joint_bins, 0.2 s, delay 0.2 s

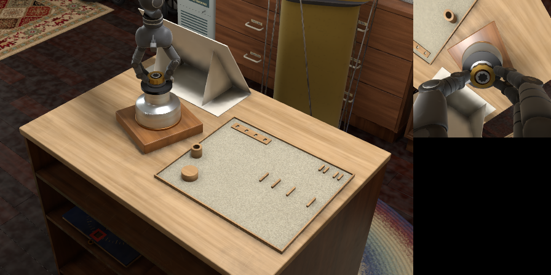R joints 115 65 -130 114 -71 3 -147, 631 -487 212, -1 0 -100, 21 -98 0, 45, tips 0 -35 176, 15 32 178, -15 33 178. Torso joints 835. Base. Camera 2101 -10 1175, -77 -16 -62, -21 98 0

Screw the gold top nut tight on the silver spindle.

126 129 131 128 127 126 202 51 128 128 128 128 128 128 128 128 128 128 128 128 128
